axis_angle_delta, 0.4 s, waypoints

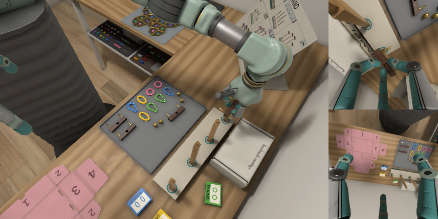R 452 23 436, 0 0 -100, 0 100 0, 142, tips 0 -82 147, 71 41 147, -71 41 147. L 553 548 125, -7 -2 -100, -95 -32 7, 16, tips 0 20 146, 12 -8 144, -12 -7 145. Base. Camera 742 191 690, -46 23 -86, 50 87 -3

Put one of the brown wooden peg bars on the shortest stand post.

right position: 0.0 0.0 0.0; rotation: 0.77 -0.62 -0.13 0.1
left position: 0.0 0.1 -0.6; rotation: 0.71 -0.67 0.23 0.3; gripper: 0.1; thumb: 0.0 -1.1 -0.5; index: -0.1 0.7 -0.2; middle: 0.2 0.8 -0.3
base: 0.0 0.0 0.0
